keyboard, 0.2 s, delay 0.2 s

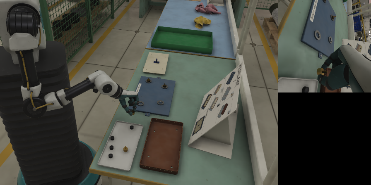R -11 817 978, 37 89 -27, 58 0 81, 6, tips 15 32 124, 15 62 125, 7 44 65, -10 42 57, -22 41 52. Base. Camera 1687, 2 58 81, 100 -3 0

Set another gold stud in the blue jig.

> d9 r1 w28 q8 x6
